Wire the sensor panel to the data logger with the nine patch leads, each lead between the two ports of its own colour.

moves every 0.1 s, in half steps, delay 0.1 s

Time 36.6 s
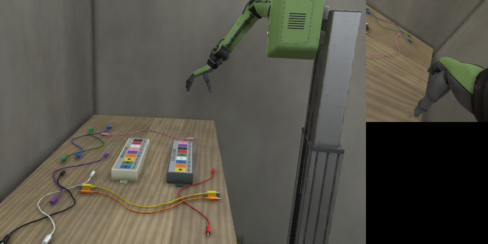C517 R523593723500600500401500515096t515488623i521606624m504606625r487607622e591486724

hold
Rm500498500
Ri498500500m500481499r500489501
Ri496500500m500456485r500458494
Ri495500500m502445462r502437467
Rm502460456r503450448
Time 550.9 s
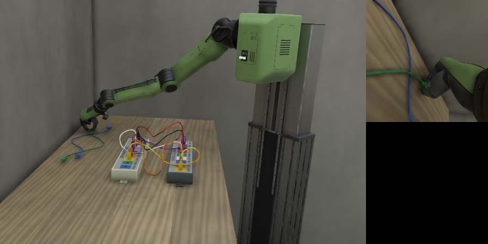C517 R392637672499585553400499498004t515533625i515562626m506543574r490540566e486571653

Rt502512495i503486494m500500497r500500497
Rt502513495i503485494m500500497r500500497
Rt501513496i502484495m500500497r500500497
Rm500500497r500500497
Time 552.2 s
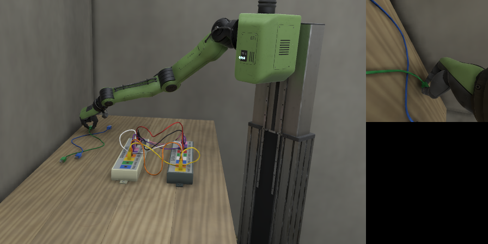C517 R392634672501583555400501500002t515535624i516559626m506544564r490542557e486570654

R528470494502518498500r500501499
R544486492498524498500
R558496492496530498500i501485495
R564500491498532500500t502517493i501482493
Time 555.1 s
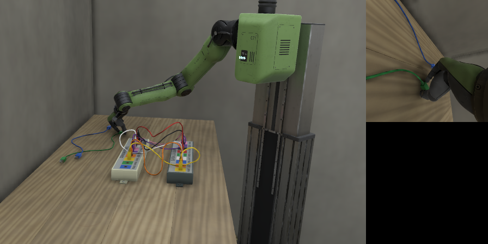C517 R430636666531586541419502558016t516525624i516568626m506544567r490541561e501577664

Rm500501504r500500503
Rt500501500m500500502
Rm500500502
hold
Rm500500502
hold
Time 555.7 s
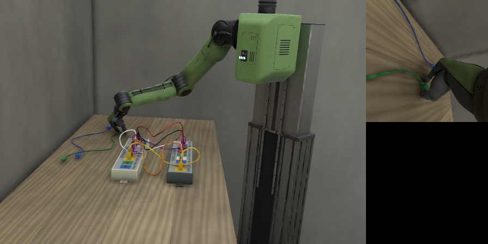C517 R430636666531586541419502558015t515526624i516568626m506544573r490540566e501577664

R498492498500500502500m500499501
R496482494
R494470488502498504500
R492458484502498504500
R488446482502498506500
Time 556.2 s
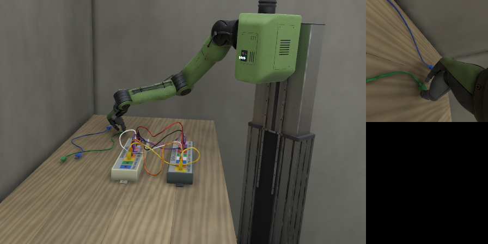C517 R429633665529586542418500558014t515526624i516568626m506543574r490540566e500576665

R484432478502498508500
R488432480504498508500
R496442488506498506500
R500462496
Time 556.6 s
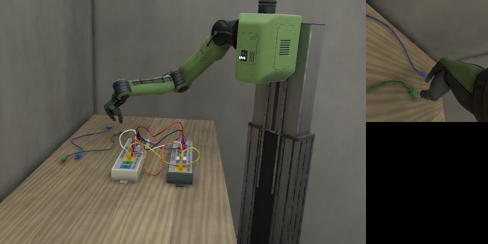C517 R426619661524587544418494556014t515526624i516568626m506543574r490540566e498572667

R500484500
hold
hold
hold
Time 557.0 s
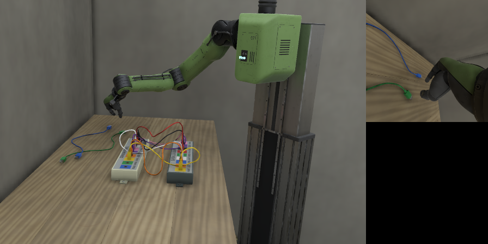C517 R426614660523586546417492556014t515526624i516568626m506543574r490540566e497571668

hold
hold
R502500502
hold
hold
R500498500500500500500
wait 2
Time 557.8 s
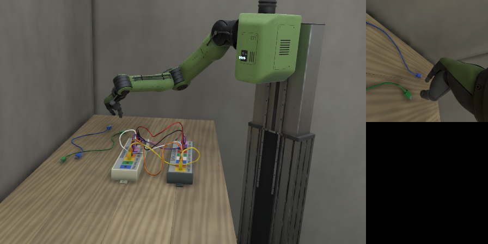C517 R426614661523586546418492556014t515526624i516568626m506543574r490540566e497571668

R500490500e500492500
R500474500e500474500
R500458500e500460500
R502450500e498454500
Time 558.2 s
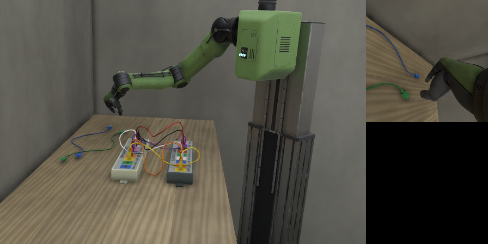C517 R426610661523586546418492556014t515526624i516568626m506543574r490540566e497568668

R502450500e500454500
R502460500e500458500
R500474500e502472500
hold
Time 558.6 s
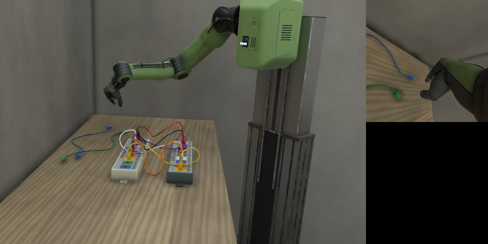C517 R426601661523586546418492556014t515526624i516568626m506543574r490540566e497558668

hold
hold
hold
hold
R486510514498498510500t500498500i500501500
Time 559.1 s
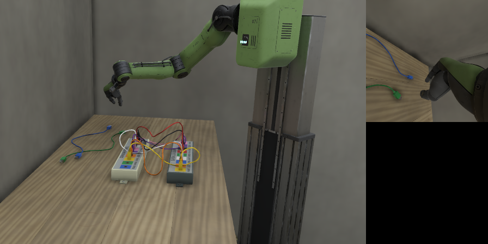C517 R426600661523586546418492556014t515526624i516568626m506543574r490540566e497557668

R468522528496496522500
R456530540492492530500t500499500
R450534546488488534500
R452534546484486534500
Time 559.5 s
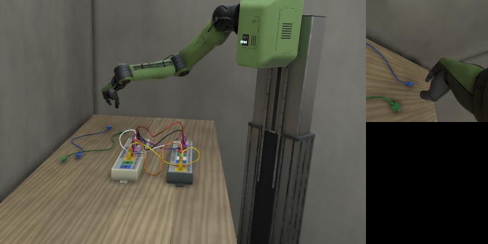C517 R420604666509589544417482554016t515525624i516568626m506543574r490540566e498555672

R456530542480484532500
R464526536478484530500
R470520532474482526500
R478516530472482522500
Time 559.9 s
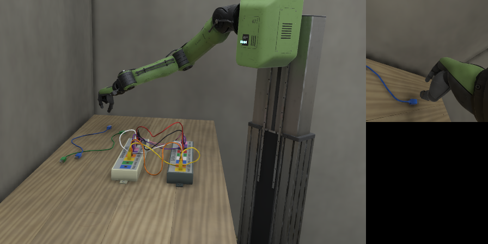C517 R409612675484594530418470548016t515525624i516569626m506543574r490540566e501549680

R484514526470482516500
R492512520468480512500
R498508516468480508500
R504502514466482502500
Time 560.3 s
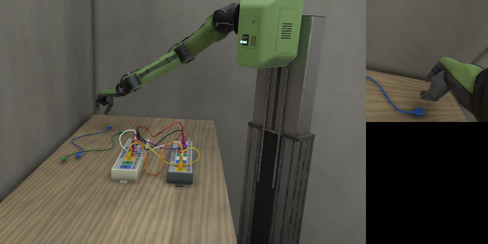C517 R405615680468595506415469543016t515525624i516569626m506543574r490540566e503541686

R512500512464482498500
R520498508462482494500
R526496506462484488500
R532492504462484484500
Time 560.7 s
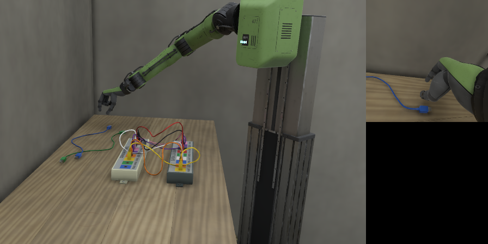C517 R408615681470592476410480538016t515525624i516569626m506543574r490540566e503533691

R538488504464484480500
R540486504466486478500
R540484502470490478500
R534484502476492480500
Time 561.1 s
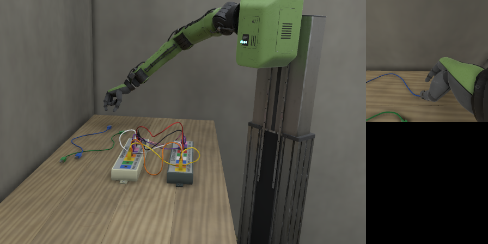C517 R416613681486585449405502530016t515525624i516569626m506543574r490540566e501526692

R528486500482494482500
R516492500
hold
R502500500500500500500
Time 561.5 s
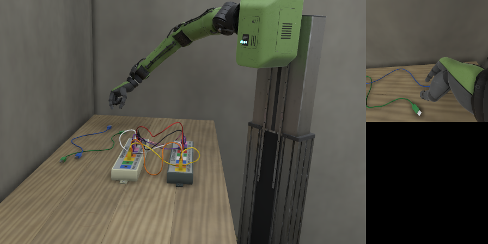C517 R422610681498578438405518525016t515525624i516569626m506543574r490540566e500522693

hold
B500500501
B500500508
R500498498 B500500522
R498498496 B500500538
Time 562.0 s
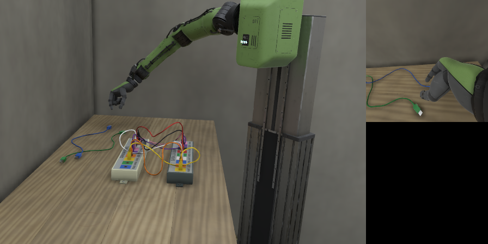C517 R421610679499578438404518524016t515525624i516569626m506543574r490540566e500522692

R498498494 B500500552
R498498494 B500500562
B500500568
R502500498 B500500571
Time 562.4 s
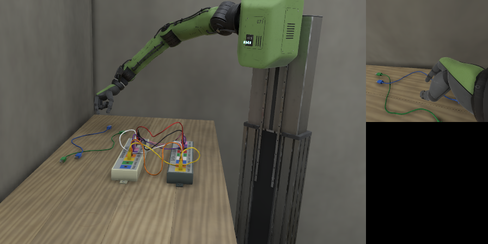C517 R410610651510578438402518507016t515525624i516569626m506543574r490540566e487522679

B500500570
B500500565
B500500556
B500500546
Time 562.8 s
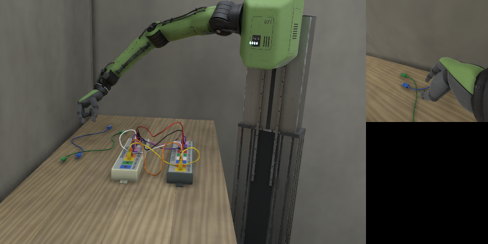C517 R404610614522578442402518487016t515525624i516569626m506543574r490540566e473522657

B500500532
R500498504 B500500516
R500500506
hold
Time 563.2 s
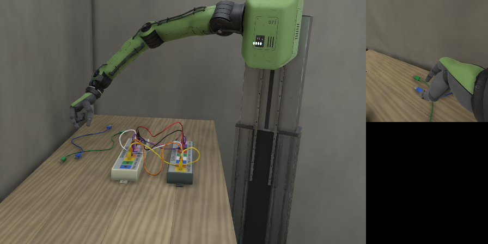C517 R403610599527578444404518479016t515525624i516569626m506543574r490540566e467522645

hold
hold
hold
R500506492494500506500
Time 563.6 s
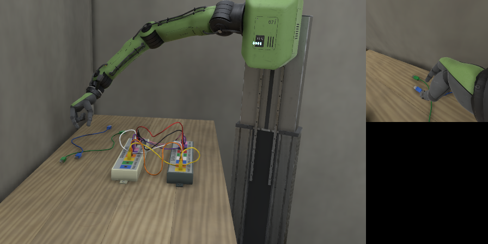C517 R403610600526578444404518480016t515525624i516569626m506543574r490540566e468522645

R500512484488502510500
R500520476486504514500
R500528470484504518500
R502540466486508518500
